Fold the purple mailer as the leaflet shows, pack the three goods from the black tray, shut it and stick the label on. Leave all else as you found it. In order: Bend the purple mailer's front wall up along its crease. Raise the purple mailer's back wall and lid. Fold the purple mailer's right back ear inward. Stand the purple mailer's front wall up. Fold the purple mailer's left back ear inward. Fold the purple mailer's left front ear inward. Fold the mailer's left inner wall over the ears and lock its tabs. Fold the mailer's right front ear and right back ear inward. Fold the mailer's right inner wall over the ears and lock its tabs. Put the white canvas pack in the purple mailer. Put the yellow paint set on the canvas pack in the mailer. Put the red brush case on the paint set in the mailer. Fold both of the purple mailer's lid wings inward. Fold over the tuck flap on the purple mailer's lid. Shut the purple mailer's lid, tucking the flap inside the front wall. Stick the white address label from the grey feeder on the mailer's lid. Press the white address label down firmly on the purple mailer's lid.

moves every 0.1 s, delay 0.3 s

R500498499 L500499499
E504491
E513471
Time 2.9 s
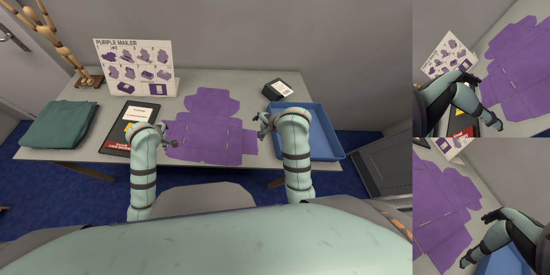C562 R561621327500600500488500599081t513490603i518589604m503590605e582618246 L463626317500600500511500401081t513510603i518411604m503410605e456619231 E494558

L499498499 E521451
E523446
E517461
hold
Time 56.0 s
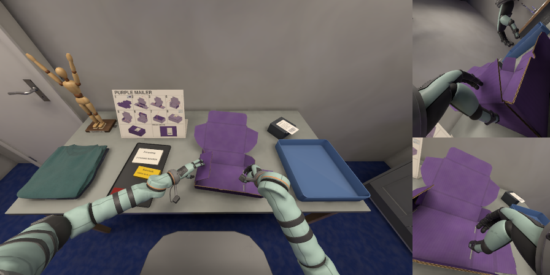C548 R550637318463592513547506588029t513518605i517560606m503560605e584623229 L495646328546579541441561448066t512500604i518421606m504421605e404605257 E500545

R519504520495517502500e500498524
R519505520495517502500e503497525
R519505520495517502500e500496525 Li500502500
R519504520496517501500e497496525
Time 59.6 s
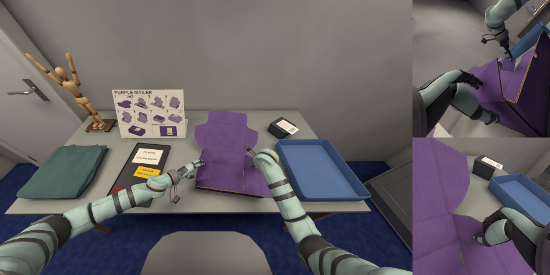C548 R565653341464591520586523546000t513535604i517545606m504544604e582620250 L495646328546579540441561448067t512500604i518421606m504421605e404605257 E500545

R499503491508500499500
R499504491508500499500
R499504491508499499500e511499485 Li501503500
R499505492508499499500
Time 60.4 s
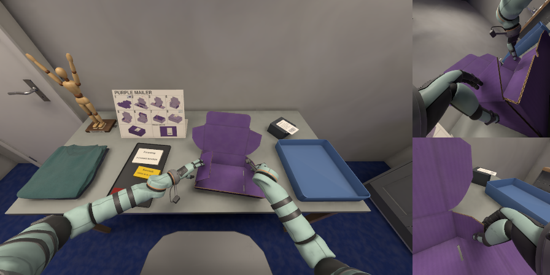C548 R564656336467585542586509550000t514535604i518545605m504544604e588621237 L495647328546579541440561448067t512500604i518421605m504421605e404605257 E500545

R499508494508500499500
R500508495
R500507497501500500500
hold
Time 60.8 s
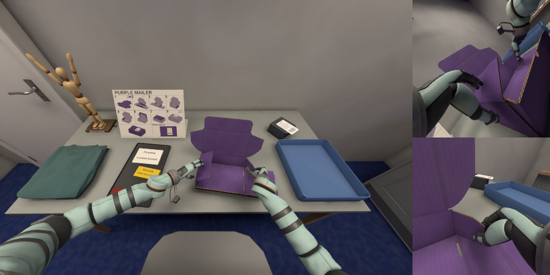C548 R564659334469579553586500551000t514535604i518544605m504544604e589621231 L495647328546579541441561448066t512500604i517422605m504421605e404605258 E500545

hold
Li501500500
Li501499500
hold
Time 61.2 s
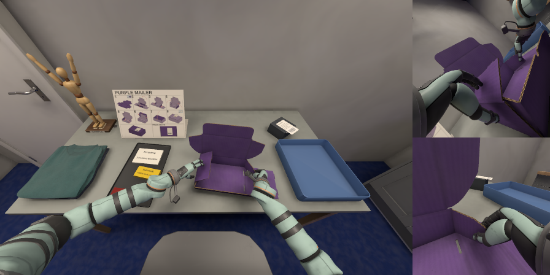C548 R564660333469578554586500551000t514535604i518544605m504544605e589621230 L495647328546579541441561448066t512500604i517423605m504421605e404605258 E500545

hold
L505501502499503504500
L509504506497507509500t500499500m500501500
L509506509495509512500
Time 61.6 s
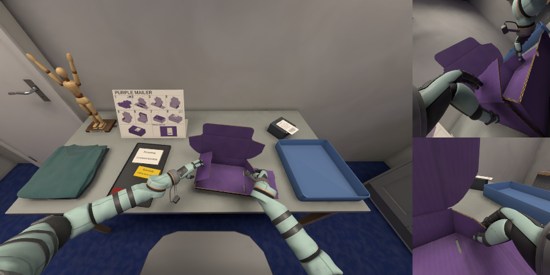C548 R564660333469578554586500551000t514535604i518544605m504544605e589621230 L495647328546579541441561448066t512500604i517422605m504421605e404605258 E500545

L508507509495509514500i501502501
Rt502526486i498481490m500491495 L506508509496507512500t500498500
L504510508498504510500t500492501i500507501m500503501
L503510506501504509500t501484500i499512500m500506500
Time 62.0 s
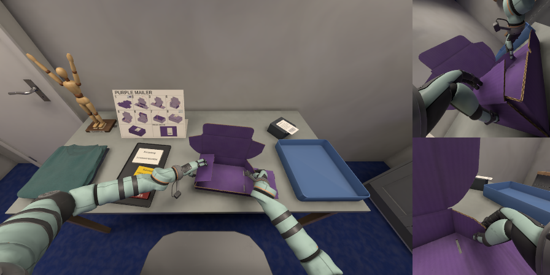C548 R564660333469578554586500551000t514535604i518544605m504544605e589621230 L498649331537587531426548453066t512500604i518421605m504422605e405592276 E500545

L502509506503505511500t502474498i499518499m500510500
L502508505505507513500t502477498
L503507504506508513500t503483498i499513499m500509500
L503507503507508513500t503489498i499508499
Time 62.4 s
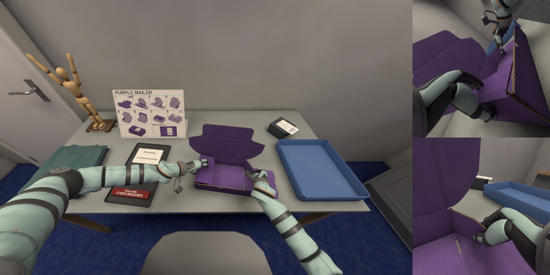C548 R564660333469578554586500551000t513535604i518544605m503544605e589621231 L499653334527592530417538459053t511492605i518427606m504425605e410585286 E500545

L502508503508509513500t502496499i500504500m500503500
L502509502508509512500t500498500i500502500m500501500
L502506501508509511500t501494500i500504500m500502500
L500505501508510511500t500492500i500506500m500504500
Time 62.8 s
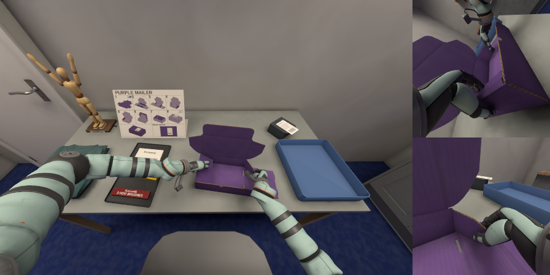C548 R564660333469578554586500551000t513535604i518544605m503544604e589621231 L499655335514591538406525474041t513486604i517434605m504432605e415578293 E500545

L499505501507510511500t500492499
L499504500506509511500t500491499i501506500m500505500
L500503500505509510500t500491498i501507499m500505500
L499503501504509510500t500490498i500508498m500505499e519483512
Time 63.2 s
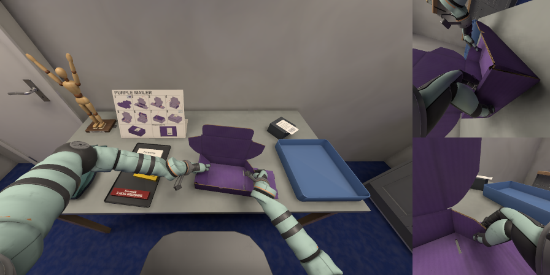C548 R564660333469578554586500551000t513534604i518544605m503544605e589621230 L498658336505588547401511491035t513483604i517437605m503435605e420573297 E500545

L499504501504509510500t500489498i500508499m500505500
L498502501503507508500t500489498i500508499m500504500
L497501501501504505500t500489498i500507499m500504500
L496501502500502503500t500487497i500509498m500504499
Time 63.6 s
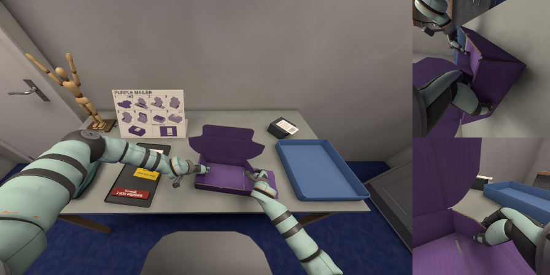C548 R564660333469578554586500551000t513534604i518544605m503544604e589621230 L497660336499584554400495505024t513478603i517442604m504441604e427567302 E500545

L495501503500501502500t500487497i500512497m500504499
L495502502t500487496i500513497
Lt500486496m500504499
Lt500486495i500514496m500505498
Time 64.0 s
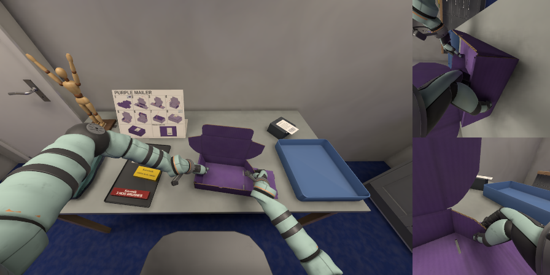C548 R564660333469578554586500551000t513534604i518544605m503544605e589621230 L496660337497584555401490510020t513475604i517442605m503443605e429564303 E500545

Lt500485495i500515496
hold
Ri498482491m502490494 Lt500484494i500516495m500506498
Lt500482494i500517495
L498501500500500498500
L497501500499500494500t500480493i499518495m501507498
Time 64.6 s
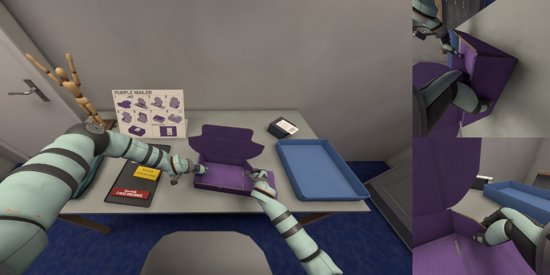C548 R564661333469578554586500551000t513534604i518544605m504544605e589621230 L495660337497584555401490510019t513475603i518442605m503443604e429564303 E500545

L497501500499500491500t501479492
L497501500499500490500t501478491i499518494m501507497
L497500500499500489500
L497500500499500489500
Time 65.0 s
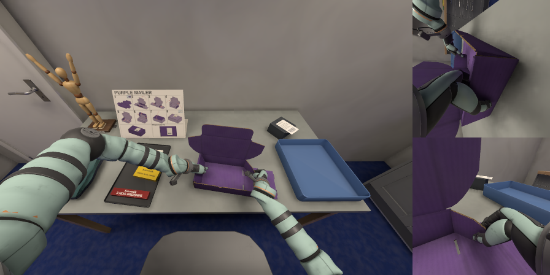C548 R564661333469578554586500551000t513534604i518543605m507544604e589621230 L495660337504584554401498510018t512474603i517443605m504444604e423569300 E500545

L498499500499500489500
L499498500499500488500t503479492i500520493m500510497
L499498500499500489500
Rt503527486 L499498499500500492500t503480492m500510496
